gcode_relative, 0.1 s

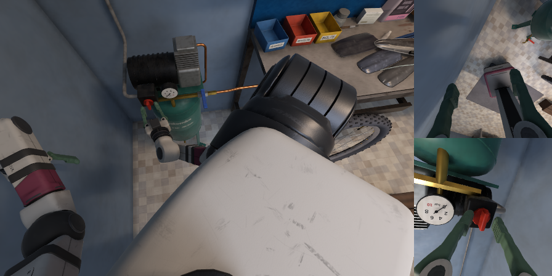R 524 -263 804, 87 -49 -7, 49 87 0, 38. L 536 93 887, -6 3 -100, 0 -100 -3, 100. Camera 112 -81 1436, 22 -31 -92, -81 -59 0

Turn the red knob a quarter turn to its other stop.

T1 G91 G1 X0.2 Y-0.4 Z0.1
